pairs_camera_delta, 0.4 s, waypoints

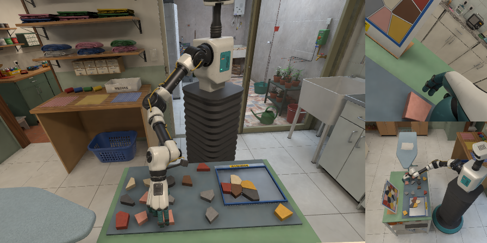R -66 351 642, 6 86 50, 3 50 -87, 60, tips 15 9 124, 24 84 126, 6 84 125, -10 40 66, -22 39 59. Base. Camera 674, -6 -87 -49

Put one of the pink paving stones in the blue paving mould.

position x=+2 y=+16 z=+10 rotation rx=+0.0 ry=+0.1 rz=+0.1 grip=-2 thumb thumb_x=+0 thumb_y=+3 thumb_z=+0 index index_x=+0 index_y=-2 index_z=+0 middle middle_x=+0 middle_y=-3 middle_z=+0 ring ring_x=+0 ring_y=+0 ring_z=+0 little little_x=+0 little_y=+0 little_z=+0 | base forward=+0 left=+0 turn_left=+0.1
